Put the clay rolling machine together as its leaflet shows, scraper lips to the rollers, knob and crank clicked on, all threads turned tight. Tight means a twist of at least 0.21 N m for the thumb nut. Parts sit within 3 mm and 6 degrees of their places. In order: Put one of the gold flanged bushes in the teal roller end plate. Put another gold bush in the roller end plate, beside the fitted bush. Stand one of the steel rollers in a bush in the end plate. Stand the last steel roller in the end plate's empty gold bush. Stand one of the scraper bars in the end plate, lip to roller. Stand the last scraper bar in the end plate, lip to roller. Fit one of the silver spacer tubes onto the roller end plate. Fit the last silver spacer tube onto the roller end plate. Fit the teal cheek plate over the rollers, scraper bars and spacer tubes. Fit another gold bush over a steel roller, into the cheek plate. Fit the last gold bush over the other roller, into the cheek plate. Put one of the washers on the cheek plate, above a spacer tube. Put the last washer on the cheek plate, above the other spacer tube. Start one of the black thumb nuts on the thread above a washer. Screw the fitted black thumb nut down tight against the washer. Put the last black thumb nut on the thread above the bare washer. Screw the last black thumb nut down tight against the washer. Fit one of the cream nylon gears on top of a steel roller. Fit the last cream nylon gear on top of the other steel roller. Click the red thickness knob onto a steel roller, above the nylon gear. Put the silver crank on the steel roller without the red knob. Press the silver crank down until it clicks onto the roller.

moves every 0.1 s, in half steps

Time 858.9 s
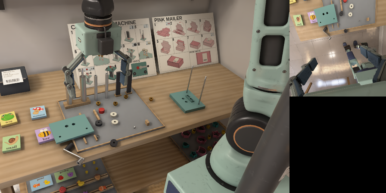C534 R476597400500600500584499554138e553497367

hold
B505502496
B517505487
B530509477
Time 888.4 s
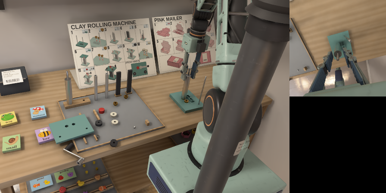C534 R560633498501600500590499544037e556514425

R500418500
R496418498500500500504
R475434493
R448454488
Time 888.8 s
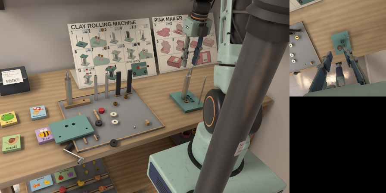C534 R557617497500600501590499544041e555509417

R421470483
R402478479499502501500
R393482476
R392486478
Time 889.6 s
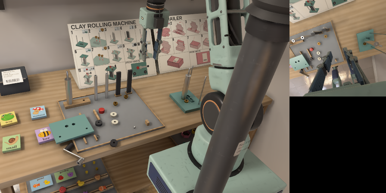C534 R512610488501600501591499542041e542507411

R393498479
R392498478499502501500
R392500478
R392500478
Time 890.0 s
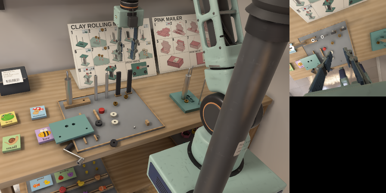C534 R488610483501600500591499541041e533509412

R392502478
R392502478500502500500
R392506478
R392508478
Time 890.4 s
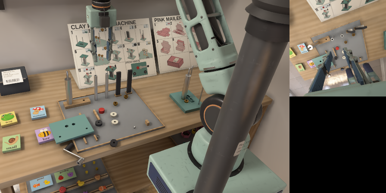C534 R465611478502600500592499540041e522515414

R395510478
R395512478501502501500
R396516479
R406524481
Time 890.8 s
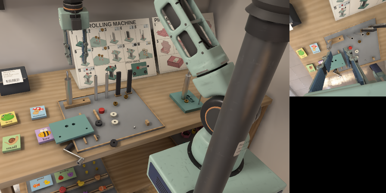C534 R442614473502600500592498539041e509526417

R433536486
R465548494
R486556499
R497558500
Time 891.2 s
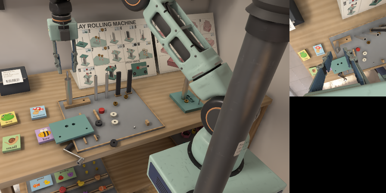C534 R435625472501600501592498539041e501534418

R500536500
R500510500
hold
hold
hold
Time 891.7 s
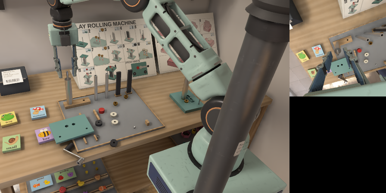C534 R435628472501600501592499539041e501535419

R500528500
R500552500
R499550501
R500530500
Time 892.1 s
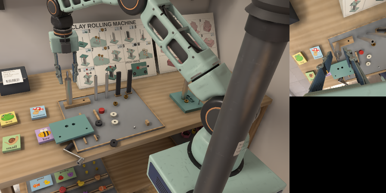C534 R435636472501600501592499539041e500537420

R501514499
hold
hold
R500498500500500500460
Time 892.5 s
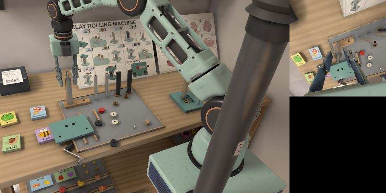C534 R435638472501600501592499539041e499538420

hold
hold
hold
hold
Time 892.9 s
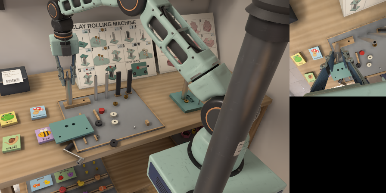C534 R435637472501600501592499539024e499538420

hold
hold
hold
R499484501
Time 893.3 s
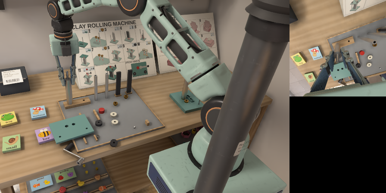C534 R435637472501600501592499539024e499538420

R501466501
R513452502
R528450504
R555450506
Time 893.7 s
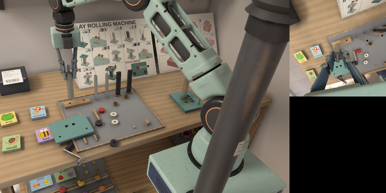C534 R437629472501600501592499539024e503533418

R582454509
R596460512500498500500
R601466512
R601472512
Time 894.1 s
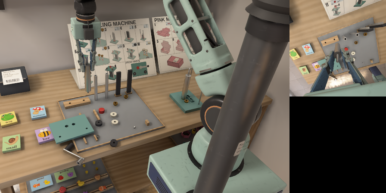C534 R457620475500600501592500540024e516520415

R601476512
R603480514499498499500
R603480514
R603482514
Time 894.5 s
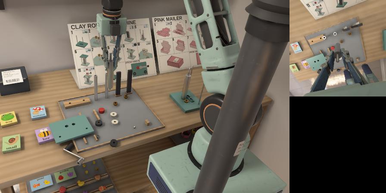C534 R479616478500600501591500541024e528511412

R604484512
R603486514
R604486515499498499500
R604488515
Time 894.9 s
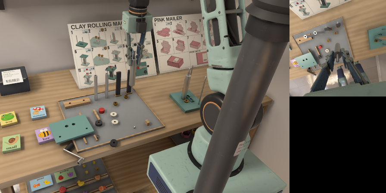C534 R502613480500600500591500542024e539506408

R603488514
R604490512
R603492514
R604492515501498499500
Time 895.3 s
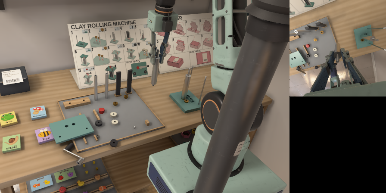C534 R525611483500600500591500542024e546503406

R604496515
R604498515
R604500515499500499500
R603504517
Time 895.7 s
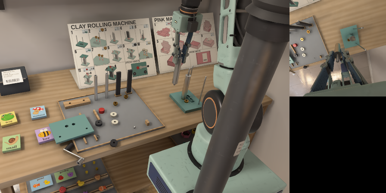C534 R545610486500600500590500543024e553503406

R594510516500498500500
R573520514
R545534510
R515558510
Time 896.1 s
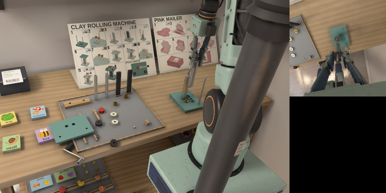C534 R564615489500600500590500544024e557505411

R500578511
R494578511
R493560510
R496532504
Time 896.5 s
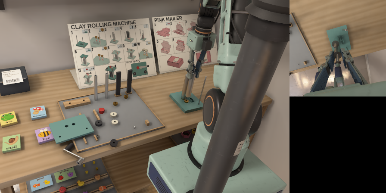C534 R563631492500600499590500544024e556510419

hold
R500498500
hold
hold
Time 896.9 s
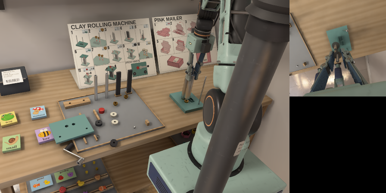C534 R563632492500600500590500544024e556510420

hold
hold
R501504499
R501508499
R500508500
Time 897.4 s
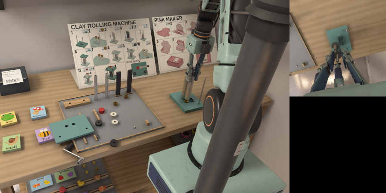C534 R563633492500600500590500544024e556511421

R500506500
R500506500
R500506500
R500506500
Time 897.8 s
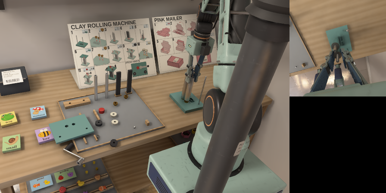C534 R563635492500600500590500544024e556511421

R500508500
R500508500
R500506500
R499504499
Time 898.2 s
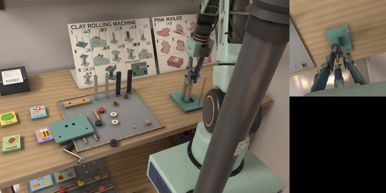C534 R563637492500600500590500544024e556512422

hold
hold
R500500500500500500513
hold
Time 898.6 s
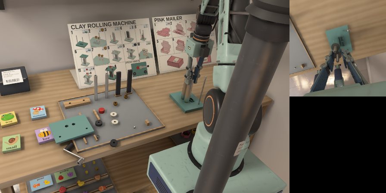C534 R563637492500600500590500544030e556512422

hold
hold
hold
hold
R500472500
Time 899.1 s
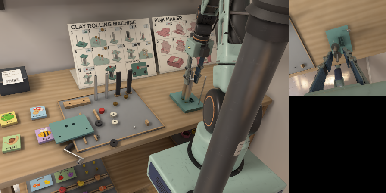C534 R563636491500600500590500544037e556512422

R500440500
R500418500
R494416500
R474430505
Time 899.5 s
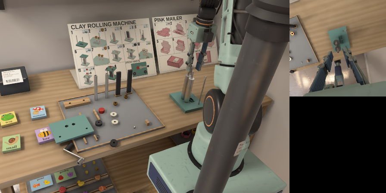C534 R562619492500600501590499544037e556507415

R449454509
R420476514500498500500
R402488518
R392498519499498499500
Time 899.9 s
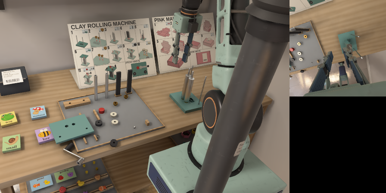C534 R544614495501600500590499544037e551507414

R392506519
R392512519499498501500
R393514520
R393520520501498501500
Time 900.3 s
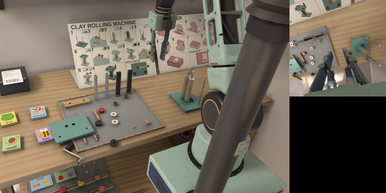C534 R521616500501600499589499546037e543512420

R395526519
R399536517
R406544516501498501500
R430548513
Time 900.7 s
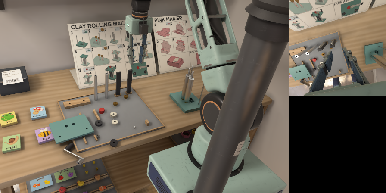C534 R500625503501600500588499547037e532520427

R456546508
R481530504
hold
R500500500
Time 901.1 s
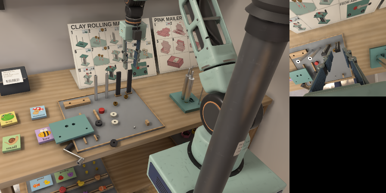C534 R496630504501600500588499547037e529525430

hold
hold
R500508500500502500500
R500516500
R500524500500502500500
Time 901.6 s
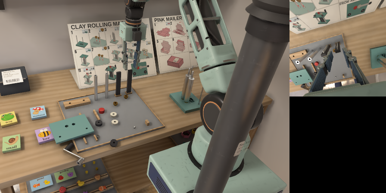C534 R496632504501600500589499546037e528525430

R500522500
R500514500
hold
hold
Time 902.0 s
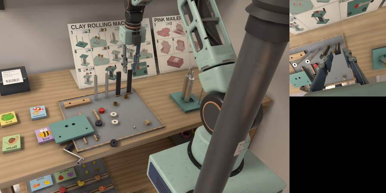C534 R496635504501600500589499546037e528526431

R500498500500500500463
hold
hold
hold
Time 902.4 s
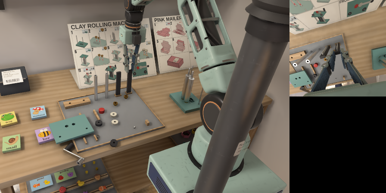C534 R496635504501600500589499546020e528526431

hold
hold
hold
hold
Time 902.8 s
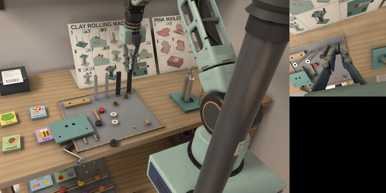C534 R496635504501600500589499546019e528526431

R500482500500498500500
R506460500500494500500
R523438498501480501500
R544426497501466504500
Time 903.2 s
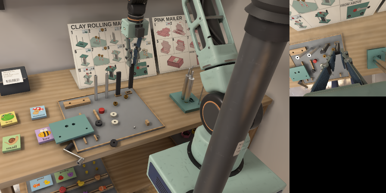C534 R499625504500600501584500555019e531523429

R567424498503458506500
R581430499503456506500
R589438499501454504500
R592442499501456504500
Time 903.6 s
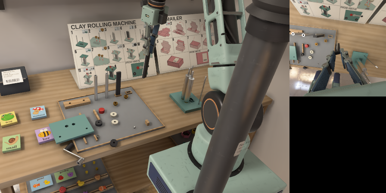C534 R517610503495600502561501579019e544513422

R595448502500456506500
R595452502498456504500
R597454505498454504500
R598456502498454504500
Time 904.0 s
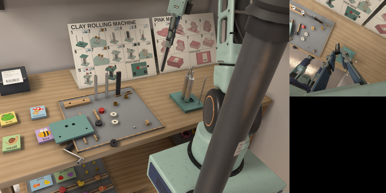C534 R537600504490600499531504595019e555510419

R600458502500454506500
R600460502500454506500
R600462502498456504500
R600466502497456503500
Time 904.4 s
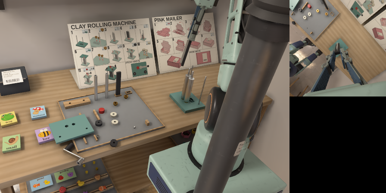C534 R557592504487599495502505600019e565510420

R602470504497454503500
R602474504497454503500
R598482502497458503500
R586492499497462503500
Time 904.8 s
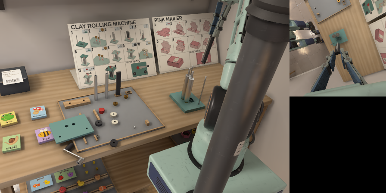C534 R579586504487598488469507595019e574516425

R555512498497472503500
R524532497499484501500
R497560497499492499500
R480584494
